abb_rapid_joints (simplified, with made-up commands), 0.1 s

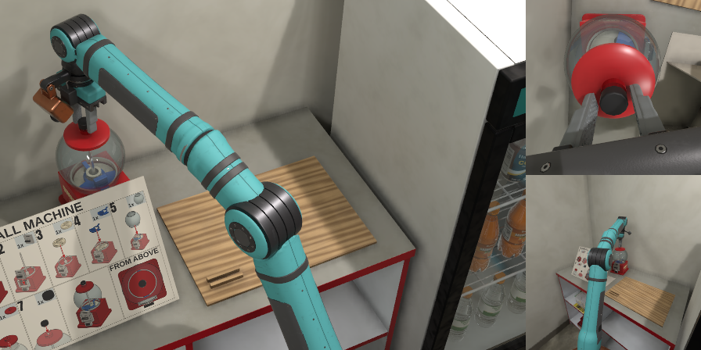R joints -27 21 57 4 101 -91, 761 372 280, -3 6 -100, -88 -48 0, 38. Base. Camera -682 507 1569, 65 -25 -72, -35 -94 2
MoveAbsJ [-26.9,21.5,57.3,4.0,101.0,-91.1], v10, fine, tool0;
g_MoveTo 38.4;
Set_base [0.0,0.0,0.0];

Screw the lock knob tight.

MoveAbsJ [-26.9,21.5,57.2,3.9,101.1,-92.1], v10, fine, tool0;
g_MoveTo 30.3;
Set_base [0.0,-0.1,0.0];
